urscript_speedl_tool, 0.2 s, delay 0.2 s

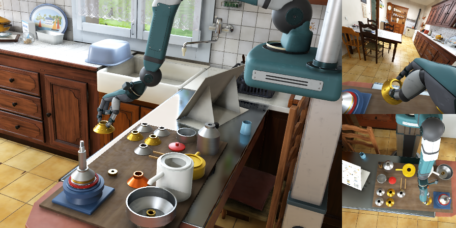R -207 538 1165, -31 88 -35, -76 0 65, 18, tips 16 24 124, 15 68 125, 6 45 63. Camera 750, 2 39 92, 100 -6 0

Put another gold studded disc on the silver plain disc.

speedl(in_tool([0.209, -0.075, 0.017, 0.17, -0.02, -0.25]), a=5)
rq_move(246)
set_thumb([0.000, 0.000, 0.000])
set_index([0.000, 0.000, 0.000])
set_middle([0.000, 0.000, 0.000])
